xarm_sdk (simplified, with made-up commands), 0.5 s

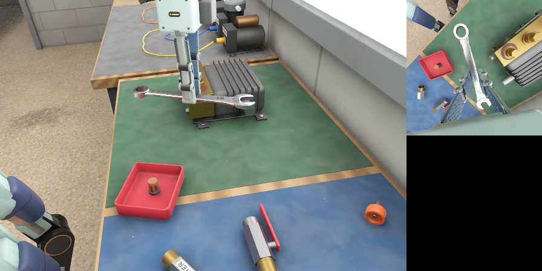R 451 -186 991, 0 0 -100, 73 69 -1, 20. Base. Camera 200 -681 1275, 39 71 -58, 86 -51 -6
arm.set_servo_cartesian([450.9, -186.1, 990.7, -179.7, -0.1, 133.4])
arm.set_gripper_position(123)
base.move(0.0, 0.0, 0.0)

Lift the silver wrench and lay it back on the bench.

arm.set_servo_cartesian([492.0, -246.1, 979.9, -179.9, 0.2, 111.8])
arm.set_gripper_position(1)
base.move(0.0, 0.1, 0.0)
